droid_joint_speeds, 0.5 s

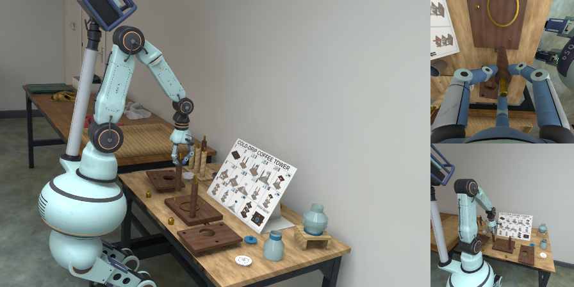R joints 5 -4 136 2 36 -160, 285 -22 195, 1 1 -100, -89 45 -1, 20, tips 0 -17 145, 16 10 145, -15 9 145. Torso joints 188. Base. Camera -547 -1575 839, 52 80 -30, 85 -52 9

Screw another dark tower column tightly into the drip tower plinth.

[0.07, 0.00, 0.05, 0.01, -0.04, -0.11, 0.83, 0.000, 0.000, 0.000, 0.000, 0.000, 0.000, 0.000, 0.000, 0.000, 0.000, 0.000, 0.000, 0.000]
